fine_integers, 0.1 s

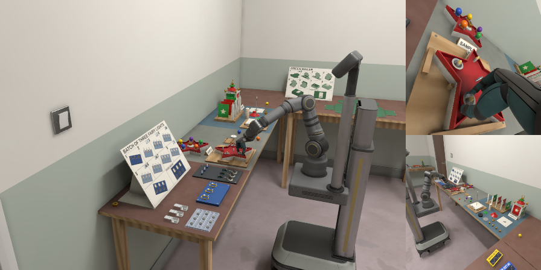R 464 140 831, 0 0 -100, 81 -58 0, 13, tips 13 21 104, 12 56 105, 6 37 53. Base. Camera 26 1868 1640, 34 -87 -37, -93 -36 -1
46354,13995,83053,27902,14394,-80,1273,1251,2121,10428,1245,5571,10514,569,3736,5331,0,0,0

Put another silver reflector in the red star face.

46340,13934,82796,27903,14400,-57,1423,1244,1993,10427,1240,5690,10515,570,3739,5323,0,8,1
